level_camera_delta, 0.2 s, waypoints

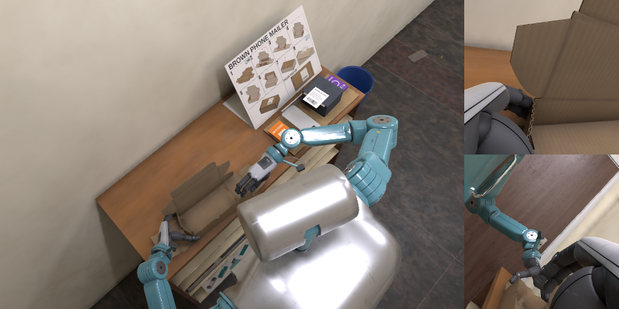R -16 1107 453, -47 80 -38, -62 -61 -50, 41, tips 16 20 124, 21 74 125, 4 78 125. L -226 1187 368, 69 57 45, 63 -14 -77, 96, tips 14 18 119, 22 -107 121, 5 -108 125. Base. Camera 1223, -5 88 47, 100 6 0

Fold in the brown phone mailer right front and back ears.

R513514490492500511508t500495501i500504500m500501500 L500501500500500500500t497495501i499502500m500515502 B500500500
